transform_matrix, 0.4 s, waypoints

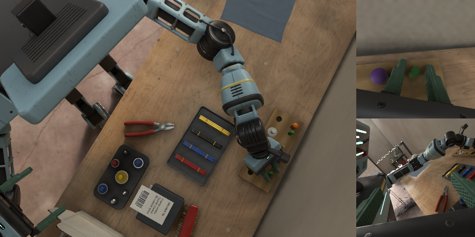R 391 -270 317, 12 99 -7, 91 -14 -39, 110. L 800 194 48, 71 -8 -70, -7 -100 3, 31. Camera 578 -19 1055, -12 13 -99, 71 70 1
right matrix: 0.396 0.911 0.119 0.391 0.017 -0.137 0.990 -0.270 0.918 -0.390 -0.070 0.317; gripper: 0.110
left matrix: 0.702 -0.073 0.708 0.800 -0.027 -0.997 -0.076 0.194 0.712 0.034 -0.702 0.048; gripper: 0.031

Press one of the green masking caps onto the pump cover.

right matrix: 0.395 0.911 0.120 0.391 0.017 -0.137 0.990 -0.270 0.918 -0.389 -0.070 0.317
left matrix: 0.706 -0.073 0.704 0.800 -0.032 -0.997 -0.072 0.194 0.707 0.028 -0.707 0.048; gripper: 0.000
